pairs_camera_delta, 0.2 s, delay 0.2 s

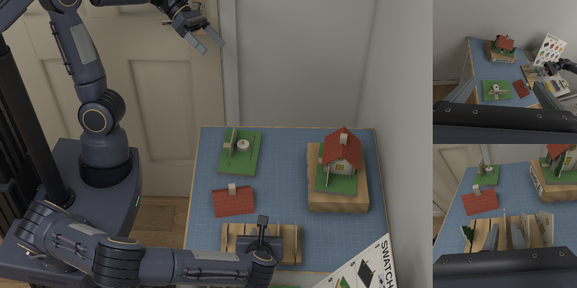R 113 228 1478, 10 -22 97, 99 2 -10, 22. L -13 -284 1678, 68 73 -7, -43 31 -84, 110. Base. Camera 2136, -6 -68 -74

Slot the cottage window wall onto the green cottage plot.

R: position x=+2 y=+1 z=+19 rotation rx=+0.1 ry=-0.3 rz=+0.0 | L: position x=+0 y=+0 z=+0 | base forward=+0 left=+0 turn_left=+0.0
